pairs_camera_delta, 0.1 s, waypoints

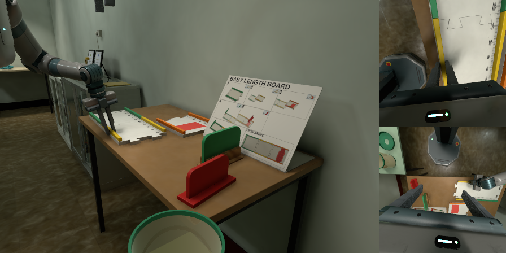R -238 -339 672, -1 95 31, -49 -27 83, 128. L -353 21 1078, 17 89 42, 81 -37 46, 17. Base. Camera 383, 1 -95 -31

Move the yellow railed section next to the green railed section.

R: position x=+0 y=+0 z=+0 rotation rx=+0.1 ry=+0.0 rz=+0.0 | L: position x=+0 y=-1 z=+2 rotation rx=-0.1 ry=+0.0 rz=+0.0 grip=+15 | base forward=+0 left=+0 turn_left=+0.0
